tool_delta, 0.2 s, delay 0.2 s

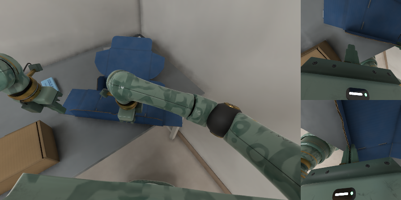R -71 484 244, 2 100 3, 12 -3 99, 3. L -322 417 240, 13 99 10, 99 -12 -11, 0. Base. Camera 544, 0 83 56, 100 0 0

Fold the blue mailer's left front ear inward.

R500500500500500500498 L507492550501500501501 B500500500
